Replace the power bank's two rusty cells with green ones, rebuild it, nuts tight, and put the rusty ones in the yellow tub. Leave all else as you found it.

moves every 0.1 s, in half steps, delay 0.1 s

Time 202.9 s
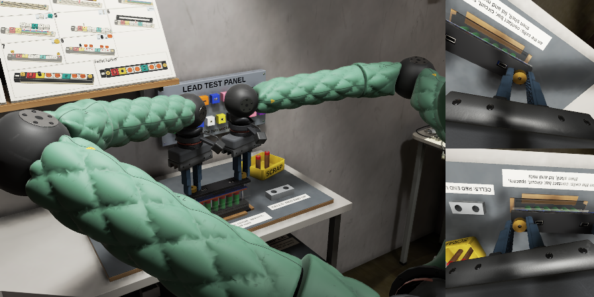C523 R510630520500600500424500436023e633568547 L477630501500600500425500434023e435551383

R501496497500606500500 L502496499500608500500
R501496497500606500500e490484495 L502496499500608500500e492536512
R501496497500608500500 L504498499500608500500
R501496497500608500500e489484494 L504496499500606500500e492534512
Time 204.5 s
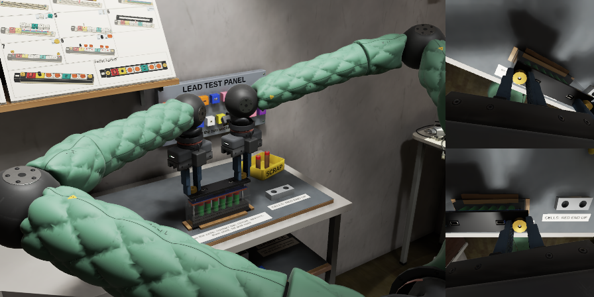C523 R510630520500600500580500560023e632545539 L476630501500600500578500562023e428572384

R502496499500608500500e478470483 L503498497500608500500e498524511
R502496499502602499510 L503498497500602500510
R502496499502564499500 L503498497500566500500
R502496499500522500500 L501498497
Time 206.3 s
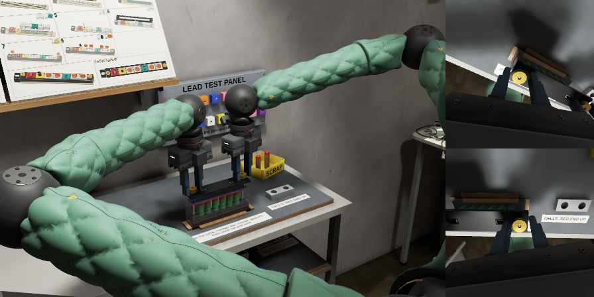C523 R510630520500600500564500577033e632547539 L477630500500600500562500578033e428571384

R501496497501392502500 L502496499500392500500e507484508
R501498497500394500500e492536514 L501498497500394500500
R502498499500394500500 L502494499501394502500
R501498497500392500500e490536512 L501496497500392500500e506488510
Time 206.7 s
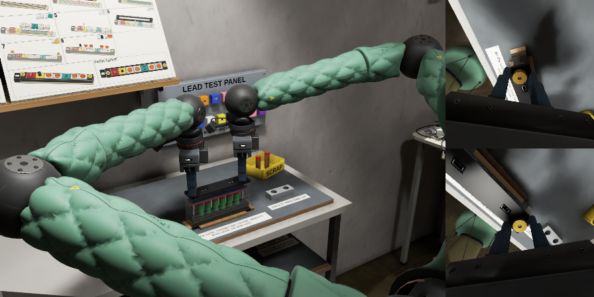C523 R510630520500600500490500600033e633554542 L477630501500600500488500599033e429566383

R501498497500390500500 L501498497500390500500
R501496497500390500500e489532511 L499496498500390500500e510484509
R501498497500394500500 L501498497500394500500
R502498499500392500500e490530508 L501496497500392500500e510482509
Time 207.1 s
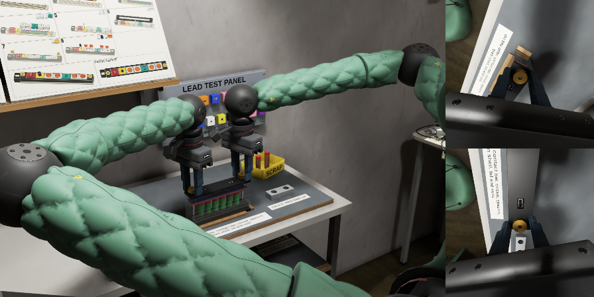C523 R510630520500600500422500562033e633560544 L477630500500600500420500561033e431562383

R501498497500390500500 L501496497502390499500
R499496498500392500500 L499496498500392500500e511480511
R499498498500394500500 L499496498500392500500
R501496497500394500500e490528506 L502496499500392500500e513478512
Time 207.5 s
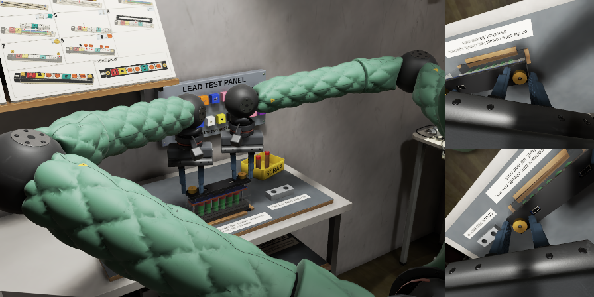C523 R510630520500600500401500487033e633565546 L477630500500600500401500485033e432556383

R501498497500390500500 L502498499500392500500
R501496497500400500500e491524504 L501496497500400500500e513480512
R501498497500436500500 L500498496500436500500
L501496497
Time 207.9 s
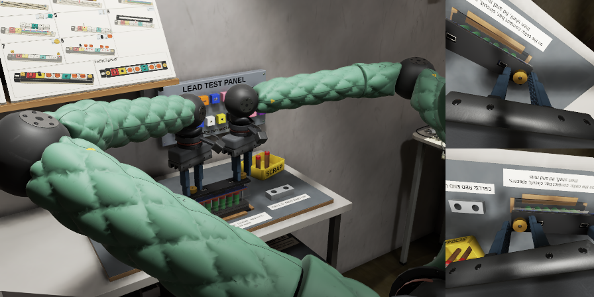C523 R510630520500600500438500421033e633569547 L477630500500600500440500420033e435550383

hold
R499498498500500500486 L499498498500500500486
hold
hold
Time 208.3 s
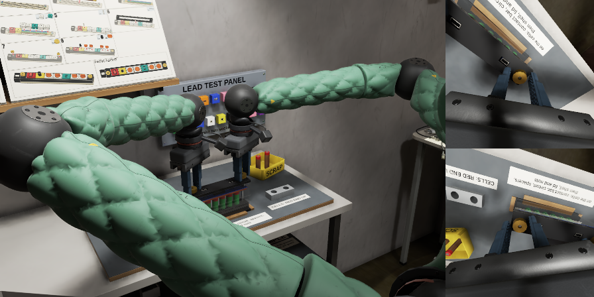C523 R510630520500600500447500415032e633570547 L477630500500600500449500414029e436549383

L501496497
R501496497500508500500 L501496497500508500500
R501496497500544500497 L501496497500544500497
R501496497500584500500e490490497 L501496497500584500500e489534511
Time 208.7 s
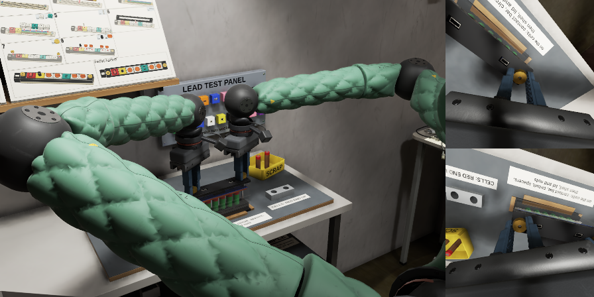C523 R510630520500600500445500416022e633570547 L477630500500600500447500415022e436549383

R501496497500604500500 L501496497500604500500
R501496497500610500500e490484495 L501496497500610500500e489538511
R501496497500610500500 L501498497500610500500
R501496497500608500500 L501496497500608500500e491534510
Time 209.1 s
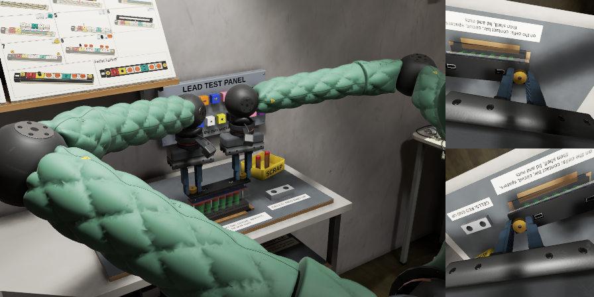C523 R510630520500600500404500471022e633566546 L477630500500600500405500468022e433555383

R502496499500610500500e489482494 L502496499500610500500
R502496499500610500500 L502496499500610500500
R501496497500610500500 L501496497500608500500e491538510
R501496497500608500500 L501498497500608500500
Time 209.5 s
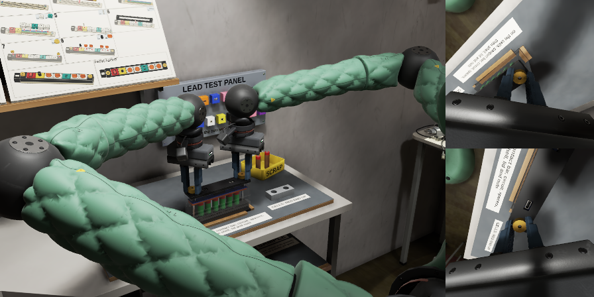C523 R510630520500600500412500548022e633561545 L477630500499600500411500546022e431561383

R501496497500608500500e484478491 L501496497500608500500e494532511
R502496499499608498500 L501496497500606500500
R501496497499608498500 L501496497500608500500e496528512
R499496498500606500500 L501498497500608500500
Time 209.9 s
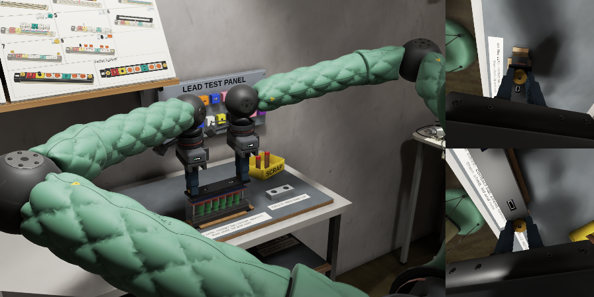C523 R510630520500600500484500599022e633554542 L477630500500600500480500598022e429567383

R501496497502606499500e485476489 L501496497500608500500e498528511
R502496499502608499500 L501496497500608500500
R501496497500608500500e482474488 L501496497500608500500e499526513
R502496499500610500500 L501496497500608500500
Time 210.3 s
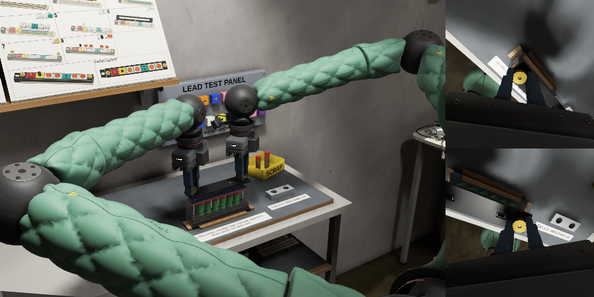C523 R510630520500600500550500587022e632549540 L476630500500600500548500588022e428571383

R502496499500610500500 L501496497500610500500e499526513
R501496497500608500500 L501498497500608500500
R501496497500608500500e478470483 L501496497498608501500e501524513
R501496497500600500511 L501496497498600501511
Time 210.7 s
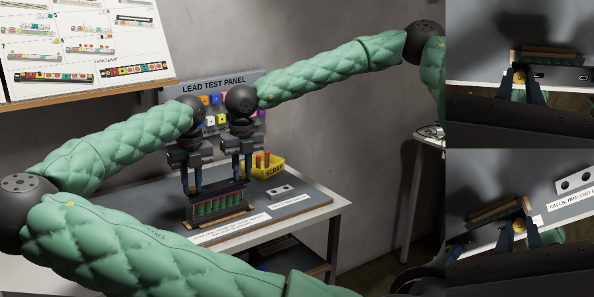C523 R510630520500600500599500515022e631540536 L476630500500600500598500517022e427576384

R502496499500564500500 L501496497500564500500
L501498497500526500500
L502498499
hold
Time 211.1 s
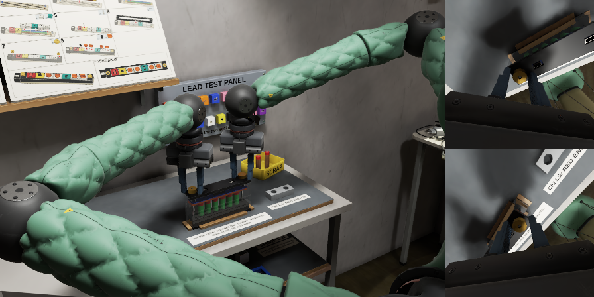C523 R510630520500600500597500477033e631537534 L476630500500600500598500479033e427577384

hold
hold
R499498498502456499500 L501496497500454500500e505492507
R501498497502410499500e490540519 L501496497502408499500
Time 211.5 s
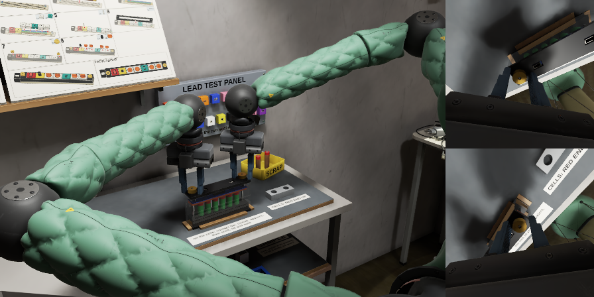C523 R510630520500600500597500477033e630537534 L477630500500600500598500479033e427577384

R501498497500392500500 L502496499502392499500
R502496499500390500500e493546522 L502496499500390500500e504492509
R502498499500390500500 L501498497500388500500
R501496497500388500500e492542518 L501496497500388500500e505488509
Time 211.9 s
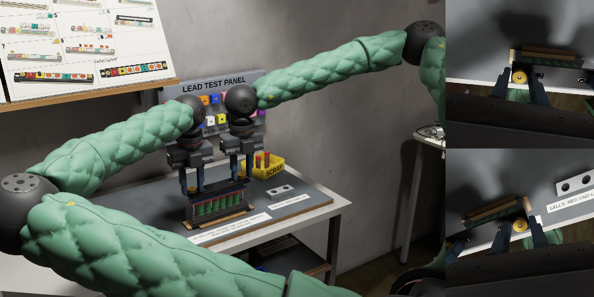C523 R510630520500600500588500547033e631544538 L477630500500600500587500549033e427573384

R501498497500390500500 L501498497500392500500
R501496497500390500500 L502496499500390500500e508484510
R502498499500390500500e491540514 L502496499500388500500
R501496497500388500500 L502496499500388500500
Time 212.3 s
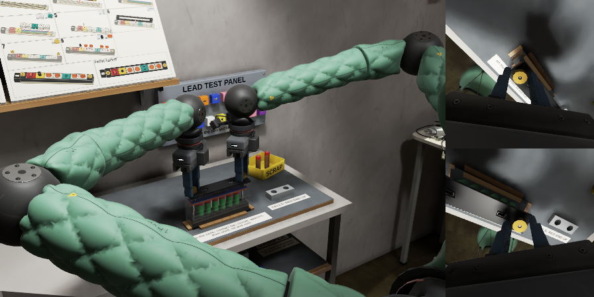C523 R510630520500600500526500597033e632552541 L477630500500600500524500597033e428569383

R501498497500390500500e490536512 L501496497500390500500e505488509
R499498498500388500500 L501498497500388500500
R501498497500388500500e491534510 L501496497500388500500e508484510
R501498497500390500500 L501498497500390500500
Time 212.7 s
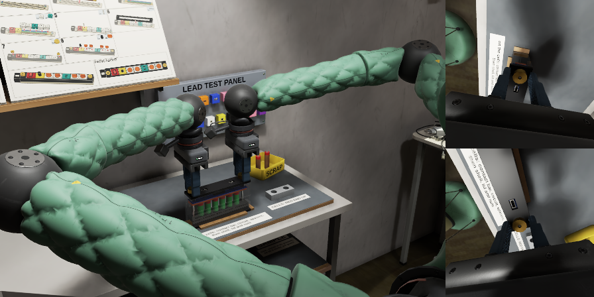C523 R510630520500600500438500578033e633559544 L477630500500600500436500577033e430563383

R501496497500392500500e491532510 L499496498500392500500e510482509
R502498499500390500500 L499498498500390500500
R499496498500388500500e490530508 L501496497502388499500e510478509
R501498497500390500500 L501498497500390500500
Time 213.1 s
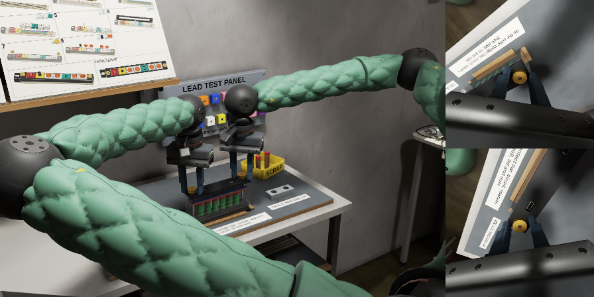C523 R510630520500600500402500519033e633563546 L477630501500600500401500516033e431559383

R501496497500390500500e490528506 L501494497500390500500e513478512
R502500499500388500500 L501498497500390500500
R499496498500388500500e490528506 L502496499500388500500e515476511
R499496498500390500500 L502498499500390500500
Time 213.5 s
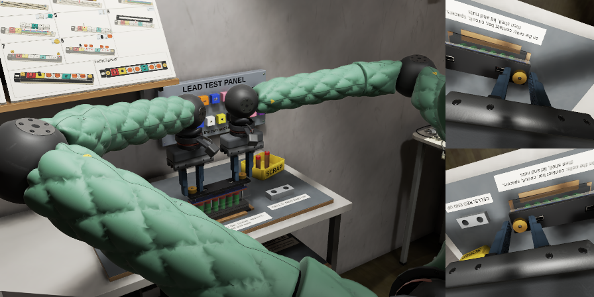C523 R510630520500600500420500441033e633568547 L476630500500600500421500439033e434553383

R499496498500388500500e489524504 L499496498501388502500e516474513
R501498497500396500500 L499496498500396500500
R501498497500434500500 L501494497502434499500e511488511
hold
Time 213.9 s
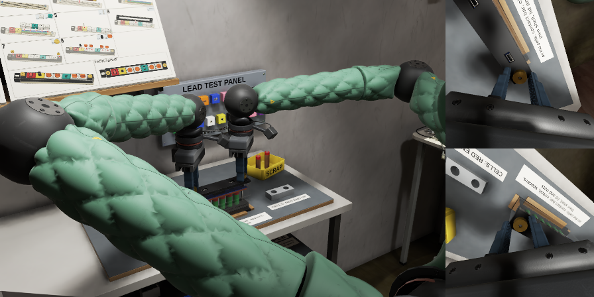C523 R510630520500600500485500401033e633572548 L477630501500600500488500401033e437546383

hold
R500494496503500501481 L501498497500500500481
R500496496
R501496497500500500500
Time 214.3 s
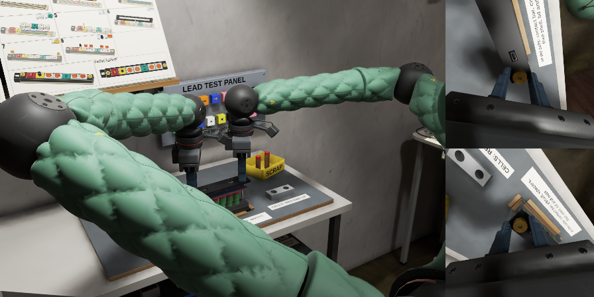C523 R510630520500600500497500400033e633573548 L477630500500600500499500400033e438544383

L499496498
hold
hold
hold
hold
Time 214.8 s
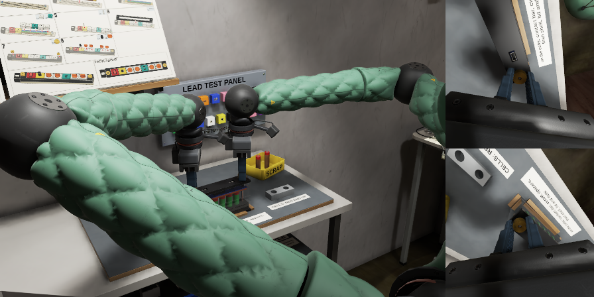C523 R510630520500600500497500400022e633573548 L477630500500600500499500400022e438544383

R499498498500546500500e491496499 L499496498500546500500
R499498498500592500500 L501496497500590500500
R499498498500610500490e490486495 L501496497500610500490e483546511
R501498497500610500500 L501496497500610500500
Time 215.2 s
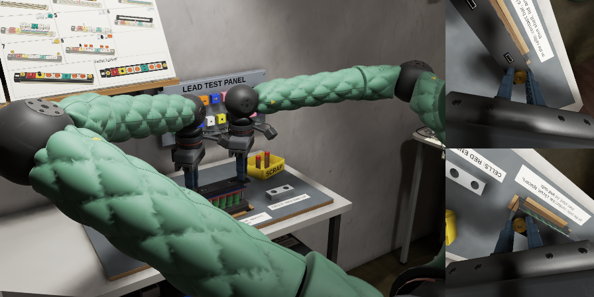C523 R510630520500600500464500407022e633571548 L477630500500600500467500406022e436548383

R501498497500612500500 L501496497500612500500e487542511
R501498497500610500500 L501496497500610500500
R501498497500612500500e490484495 L501496497500612500500e490538512
R501498497500612500500 L502496499500612500500
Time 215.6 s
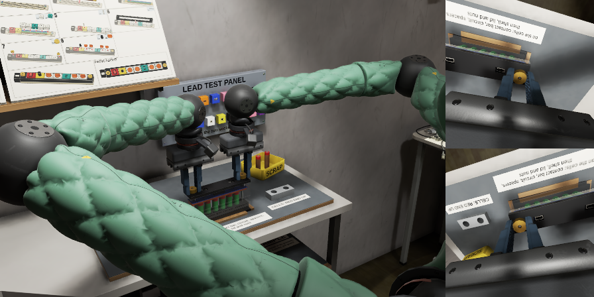C523 R510630520500600500408500461021e633567547 L476630500500600500409500459021e433555383

R502498499500612500500e489482494 L502496499500612500500e492534514
R502498499500612500500 L502498499500612500500
R502498499500610500500e489484494 L502498499500610500500e494534511
R502498499500612500500 L501498497500612500500
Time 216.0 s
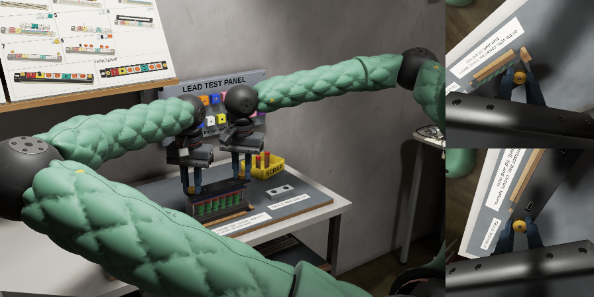C523 R510630520500600500409500541021e633562545 L476630500500600500408500539021e431561383

R502498499500610500500e486482492 L503496497500610500500e494532511
R502498499500612500500 L504496499500612500500
R502498499500612500500e486478491 L504496499500612500500e496530512
R502498499500610500500 L503498497500610500500
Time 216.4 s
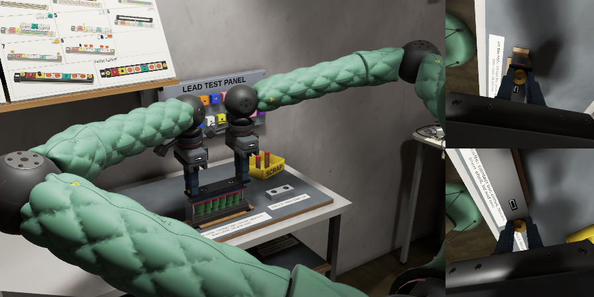C523 R510630520500600500466500594021e633556543 L476630501500600500464500593022e429566383

R502498499502582499500 L503498497500582500500e497522510
R500498500502558499500 L503498497500558500500
R500498500500486500500 L501498497500486500500
hold
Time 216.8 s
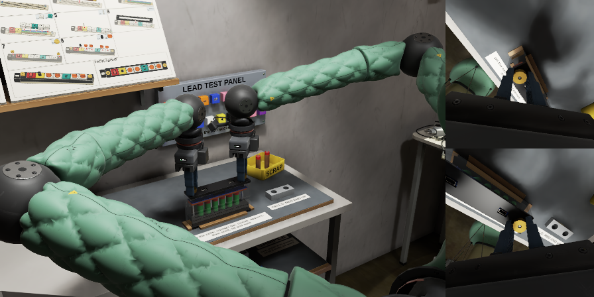C523 R510631520500600500526500597022e632552541 L476630501500600501523499597023e428569383

hold
hold
hold
R502496499500530500500e490496497
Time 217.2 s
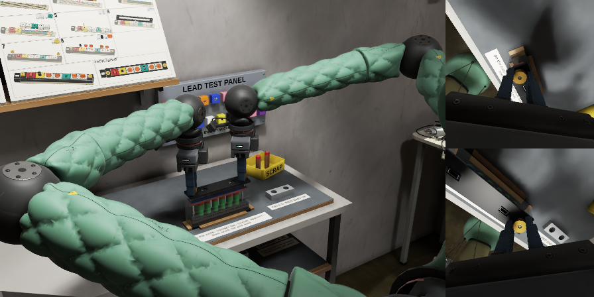C523 R510631520500600500512500599021e633553542 L476630501500600501509499600022e428569383

R502496499500560500500
R502496499500578500500
R502496499500578500500e486484492
R502496499500560500500
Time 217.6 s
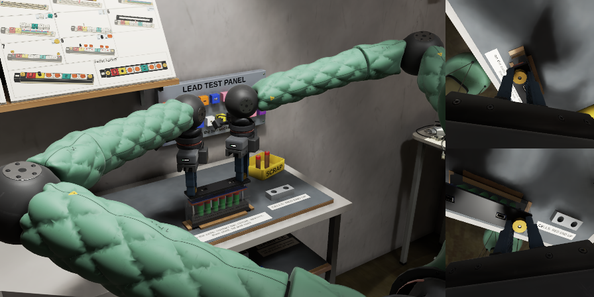C523 R510631520500600499550501586023e633551541 L476630501500600501509499600022e428569383

R500496500500540500500
R500496500500530500500
R502496499500526500500
R502496499502524499500
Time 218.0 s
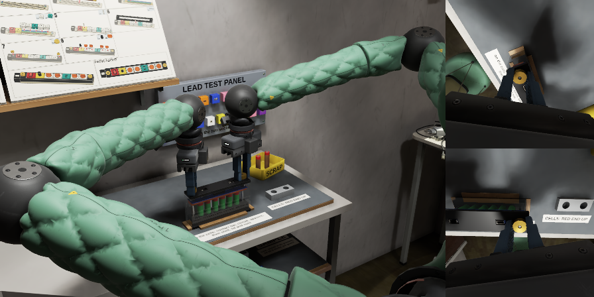C523 R510631520500600499573501568022e632548540 L476630501500600501509499600022e428569383

R501496497500528500500
R501496497500546500500
R501496497500564500500e486484491
R502496499500558500500
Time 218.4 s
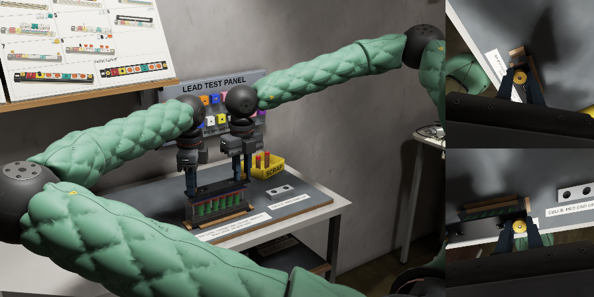C523 R510631520500600500588501547023e632546539 L476630501500600501509500600022e428569383

R502496499500540500500
R502496499500530500500
R501496497500528500500
R501496497500526500500
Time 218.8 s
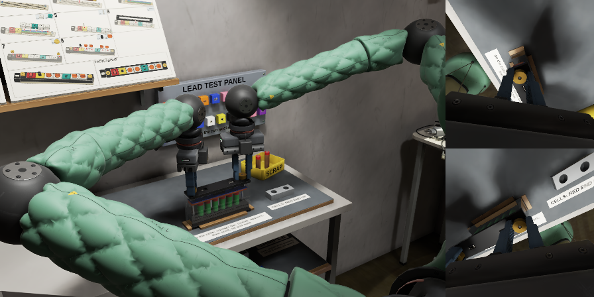C523 R510631520499600500598501519023e632542537 L476630501500600501509500600022e428569383

R501496497500530500500
R500496500500548500500
R500496500500560500500e481484490
R501496497500542500500
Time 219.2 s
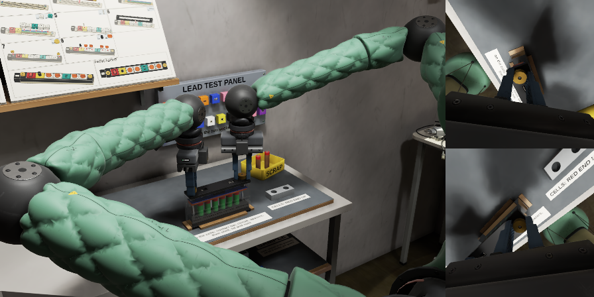C523 R510631520500600500600500490022e631540536 L476630501500600501509500600022e428569383

R500496496500518500500
hold
hold
L501498497500514500500
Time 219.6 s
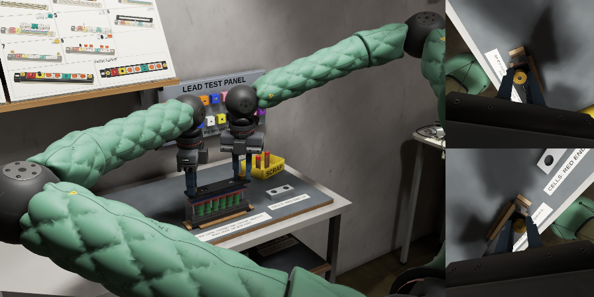C523 R510631520500600500598500479022e631538535 L476630501500600501509500600022e428569383

L501498497500528500500
L501498497500536500500
R501498497500500500500 L501498497500490500500
hold
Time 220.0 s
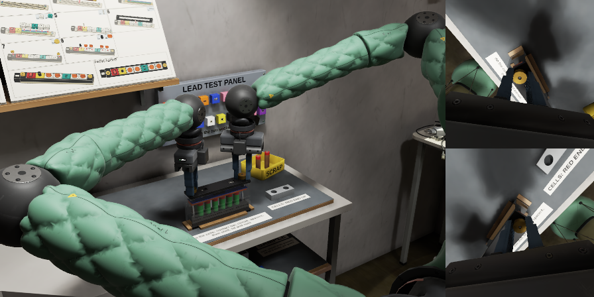C523 R510631520500600500598500479022e631538535 L476630501500600500522500597023e428571383

hold
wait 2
R501498497500500500514 L499496498500502500514
Le503500507
hold
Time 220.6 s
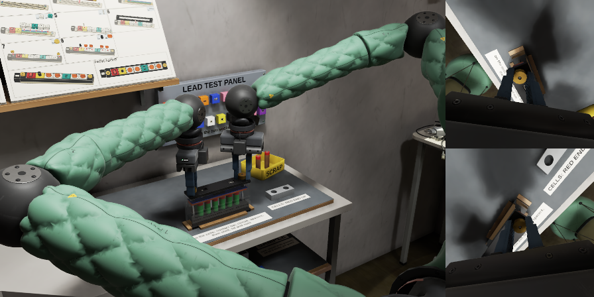C523 R510631520500600500598500479032e631538535 L476630501500600500512500599022e428570383

hold
L501498497
hold
R500490500 L501492497
R502474499 L501474497
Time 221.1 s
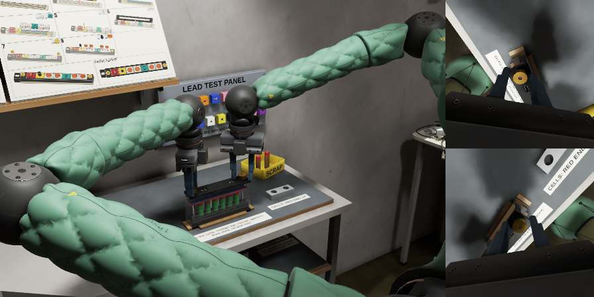C523 R510631520500600500598500479036e631538535 L476630501500600500513500599036e428570383

R504458499 L501458497
R507448497 L500448494
R518444497 L492444484
R540442499 L478444466e496482472
